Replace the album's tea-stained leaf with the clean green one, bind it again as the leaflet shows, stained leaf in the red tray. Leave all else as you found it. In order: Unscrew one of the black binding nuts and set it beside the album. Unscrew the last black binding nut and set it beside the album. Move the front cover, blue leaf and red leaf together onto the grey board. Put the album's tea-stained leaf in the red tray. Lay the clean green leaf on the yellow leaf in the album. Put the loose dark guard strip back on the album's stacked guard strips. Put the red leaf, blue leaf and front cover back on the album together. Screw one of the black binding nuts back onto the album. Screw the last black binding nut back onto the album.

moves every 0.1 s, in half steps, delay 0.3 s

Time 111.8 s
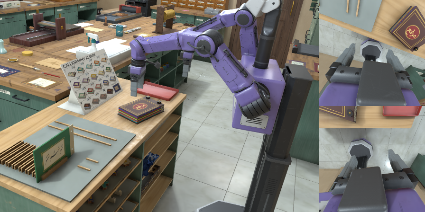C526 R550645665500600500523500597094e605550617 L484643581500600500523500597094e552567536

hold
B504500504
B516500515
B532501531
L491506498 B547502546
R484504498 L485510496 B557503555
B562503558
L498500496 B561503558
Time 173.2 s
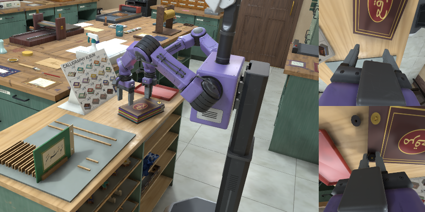C526 R497689670500600500469500405023e567598701 L468675617503600504577500436071e495581546

hold
hold
R500498500500544500512
R500498500500590500500
R500498500500624500500e495474491
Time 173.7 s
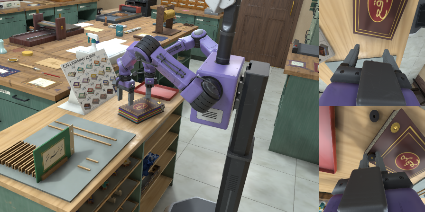C526 R497689670500600500511500401023e568601702 L468675617503600504577500436071e495581546

R501498498500630500500
R501500498500630500500
R500498500500632500500e488472486
R500500500498632499500
R500498500498632499500
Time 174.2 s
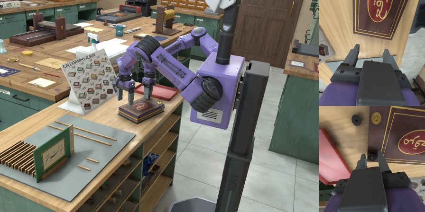C526 R497689670500600500451500413035e567597701 L468675617503600504577500436071e495581546

R500500500498630499500e486466479
R501500498500630500500
R501500498500630500500e486466476
R500498497500632500500
R500498500498632499500
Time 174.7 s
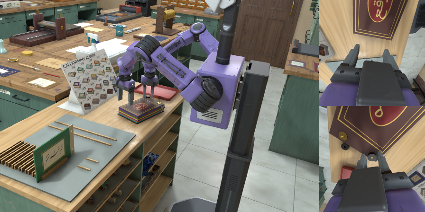C526 R497689670500600500400500495035e564590697 L468675617503600504577500436071e495581546

R500498500498616499500e482466468
R500498500500540500500
R500500500500452500465
R500500500500388500500e517538533
R502500501500366500500
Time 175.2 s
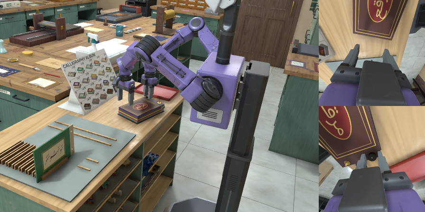C526 R497689670500600500441500580035e560582691 L468675617503600504577500436071e495581546

R502500501502362501500
R500500500502360501500e518542529
R500500500502362501500
R500500500502362501500
R500498500500364500500e515534519
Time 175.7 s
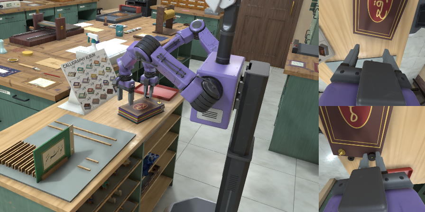C526 R497688670500600500402500518023e564589697 L468675617503600504577500436071e495581546

R500498500500364500500
R499498502500364500500
R499496502499362502500
R499496502499362502500e510532513
R499496502500362503500
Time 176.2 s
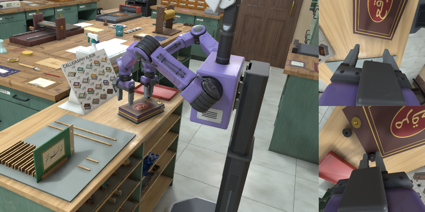C526 R497688670500600500435500424023e566597701 L468675617503600504577500436071e495581546

R500498500502364501500
R500500500502372501500
R500500500500410500500
R500500500500454500500
hold
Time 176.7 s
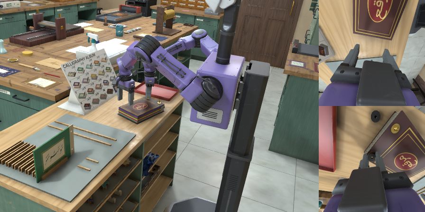C526 R497688670499600500524500403023e568601703 L468675617503600504577500436071e495581546

hold
hold
R503480502500504500500e512500504
R508462506500514500500
R509458507500552500500
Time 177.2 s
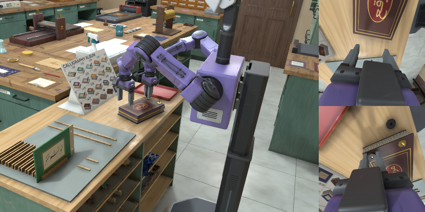C526 R497688670500600500560500420023e569603703 L468675617503600504577500436071e495581546

R511472509498592499500
R511488509498620499500
R511494509498628499500e510480497
R513498510501630498500e511480499
R514498511501630498500e511482499
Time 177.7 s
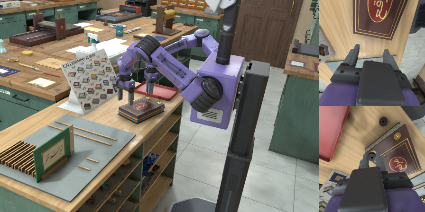C526 R499682672499600500519500402023e572599704 L468675617503600504577500436071e495581546

R516498512500630500500
R516498512498630499500
R515500509498632499500
R514500511500632497500e506474492
R513502510501630498500e506474492
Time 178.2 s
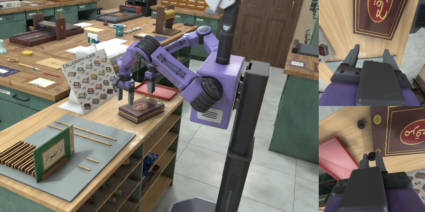C526 R502681674500600500436500424023e574596703 L468675617503600504577500436071e495581546

R513502510501630498500e505474491
R513504510501630498500e500470487
R511512509500626500500
R511546509500594500500
R509582507500558500500
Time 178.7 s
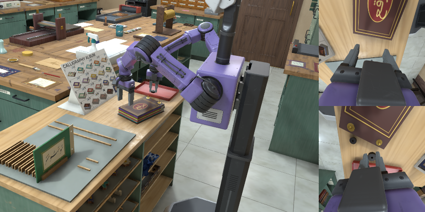C526 R505682676500600500401500513023e576590702 L468675617503600504577500436071e495581546

R508602506498524499500
R503594502e464540505
R502564501
R500534500502500501500
R500512500
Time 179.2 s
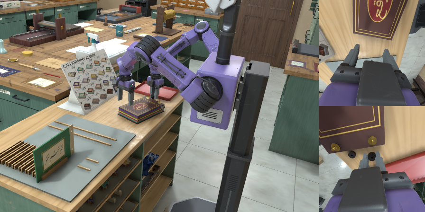C526 R507696678501600500423501564023e571589699 L468675617503600504577500436071e495581546

R500504500502500501519
hold
hold
R500500500
R501494498 L501502498
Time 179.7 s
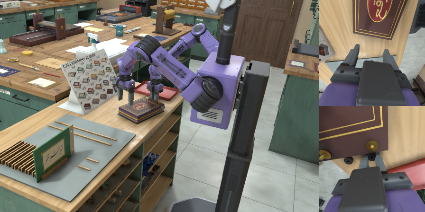C526 R507702678500600500423500564038e567592700 L468675617503600504577500436071e495581546

R500476497499500502500 L500512497
R502456494496500502500 L500528497
R512436479495500504500 L498548499
R525428461495500504497e554472506 L498560499
R530440455495500504497 L500554497
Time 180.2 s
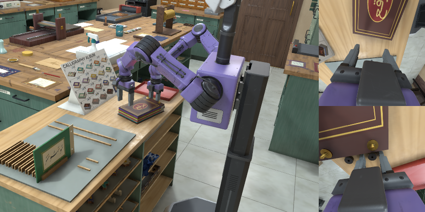C526 R507700678500600500423500564042e568592700 L468676617503600504577500436071e494581546

R525460461 L498538496
R516482477 L500520497
L498510499
hold
hold
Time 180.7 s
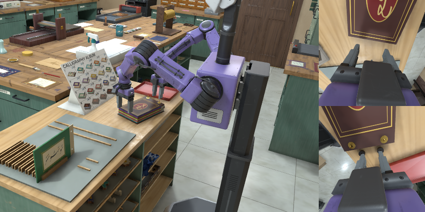C526 R512687671497600496423500564039e578587701 L468687616503600504577500436071e492587549

hold
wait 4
R500510500 L502508501
R500520497 L503518502
R498530496 L505530506500498500500
R496534495499500502500 L505532506
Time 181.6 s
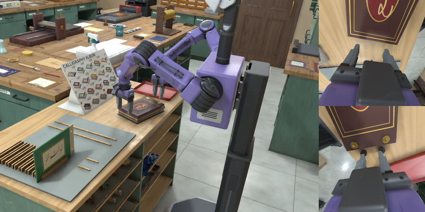C526 R512687670497600496423500564039e578587701 L467687616503600504577500436071e492587549

R495528496 L505528506
R498520496 L505520504
R495510494 L505510506
R493504489 L508504509
R490500487 L510500513
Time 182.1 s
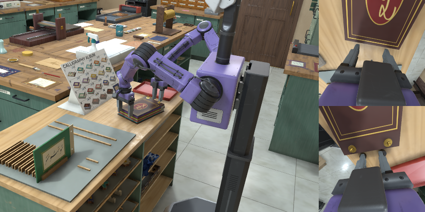C526 R512693670497600496423500564039e575588701 L468693617503600504577500437071e492590551

R490500487 L512500514
R490500490 L511500511501500498500
R490498490 L511498511
R490492490 L511492511
R490484490 L511484511
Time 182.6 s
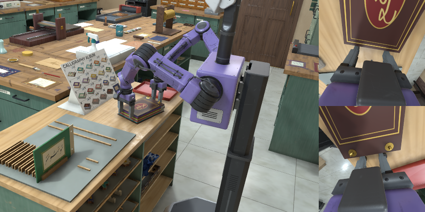C526 R511695668497600496423500564039e572588700 L469694619502600503577500436071e493591553

R492470491e516494502 L511472511
R493460489e522492504 L513462513
R493454489e525490504 L513456510
R493456489e522490502 L513458510
R493464489e517492501 L511468511
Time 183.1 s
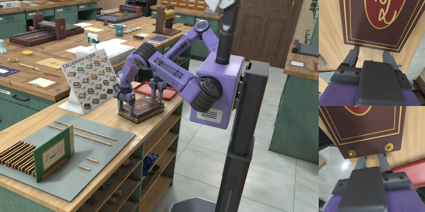C526 R510692668499600497423500564039e573587699 L469692619502600502577500436071e494589553

R493474489e512498501 L511478511
L511486511
hold
hold
hold
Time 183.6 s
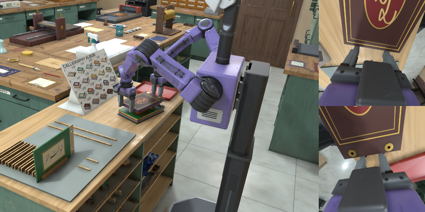C526 R511685668498600498423500564039e576585699 L469685619502600502577500436071e494585551

R485494481 L507498501
R477494467496498505500 L502498484505496496500
R463494443496496505500 L493498457505494496500
R451494419496494505500 L484496429504492495500
R437494395496492505500e414490454 L473496404504490495500
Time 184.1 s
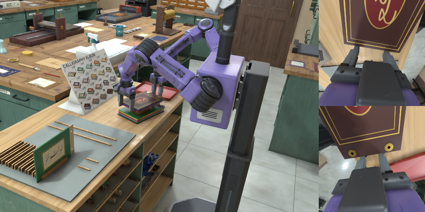C526 R510685668498600497423500564039e575585699 L469684618502600502577500436071e494585551

R428494381496490505500e404494444 L467496386504488495500
R424494373496488505500e403500435 L466498377504488495500e484482399
R425492371496488505500e405504429 L466498377502486497500e488486397
R425494371495488504500 L466498377502488497500e494490400
R425494371494488505500 L465498379504488498500e499494400
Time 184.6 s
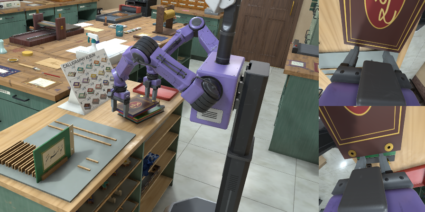C526 R500685650499600498419500558039e560582691 L462684598502600503581500442071e492580538

R424494370494488505500 L465498379505488496500
R424492370494488505500 L465498379504488498500
R424492370494488505500 L465498379502488497500
R424494370495490506500e440536408 L465498379502488497500
R424494370495490506500e444544406 L463498381504488495500
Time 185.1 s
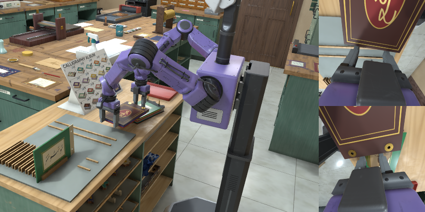C526 R485685625499600498413501550039e541584674 L452684569501600503587501450071e491577516

R425496371495490506500 L467500383504488495500
R432506382494490505500 L468512394502488497500
R443522398494492505500 L477526412504490498500
R461540429 L488544447
R477552457 L497556480
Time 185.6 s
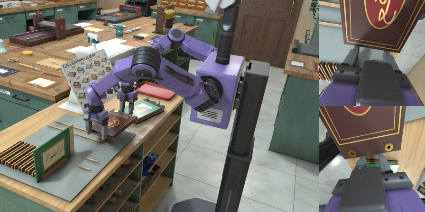C526 R470685599499600498409500541039e528592653 L443684541501600503591500459071e494579498

R490552480495502504500 L505556504
R494544488 L506544512
R496528489 L507528513e489522501
R497516488 L507518511504502498500e494516498
R499506494 L506510505e499512492
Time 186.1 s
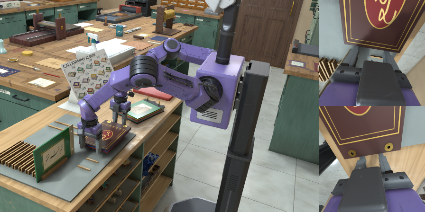C526 R464695589499600498407500537039e523604640 L440695529501600503593500463071e493585492

R503500502 L501502498e501510488
R504498511 L499500492
R506494515 L495496486
R505472514 L495472486
R506446512e509468527 L498446499
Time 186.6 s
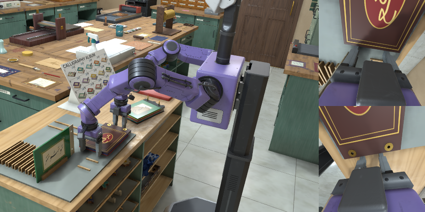C526 R464698589498600496407500538039e522606640 L440698529502600504593500462071e492588493

R518420529500504500500 L510422530500504500500
R536416558500506500500 L524418567500506500500
R558438595500510500500 L537440609500510500500
R573470622498512499500 L544468635500512500500e489470570
R581494634498514499500 L549492649498514499500e480484585
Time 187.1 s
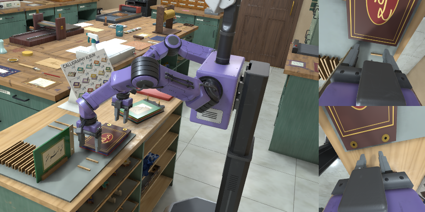C526 R467687595497600496408499540039e525596649 L440687532502600505592500460071e495583491

R583502638500514497500 L549500652498516499500
R584502636501514498500e580470605 L551502653500516500500
R586500637501516498500e589478601 L552500652503514500500
R586502637501516498500e597486600 L554498653503514500500
R586502637500516497500 L551498653503514500500
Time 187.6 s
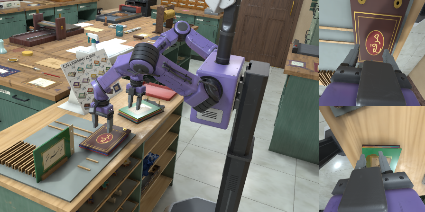C526 R482683620496600495412499548039e536585667 L449683560503600503588499452071e493578505

R586502637500514497500 L550500655500514500500
R584502636500514497500e621508579 L549502652500514500500
R584506633501514498500e625518571 L549502649502514501500
R577512623501514498500e614530558 L546506637503514500500
R555524588502510497500e576528539 L533520598503510500500
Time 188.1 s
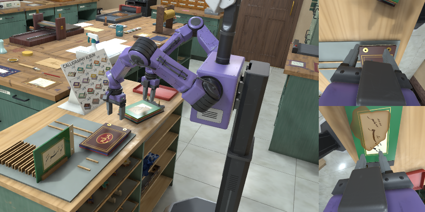C526 R502683653496600495419499559039e564582693 L461683597503600503581499442071e491580534

R530534549 L518532555
R511530519 L502530517
L496516502
hold
hold
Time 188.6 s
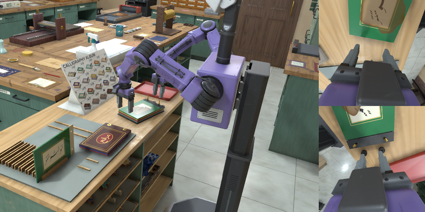C526 R512687670496600495423500564039e579587701 L468687617504600503577499437071e493586549

hold
hold
hold
hold
hold
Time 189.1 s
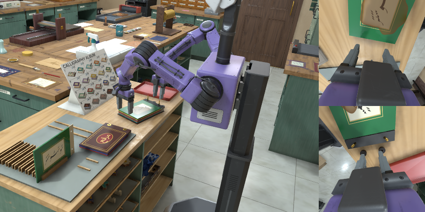C526 R513688671497600496423500564039e579587701 L468688617504600504577500437071e492587549

hold
R500510497 L502510501499500502500
R496520495501500498500 L503522502
R495532494502500497500 L503534502498502503500
R494534495504500498500 L502536504498502503500
R496532495 L502530504498502503500
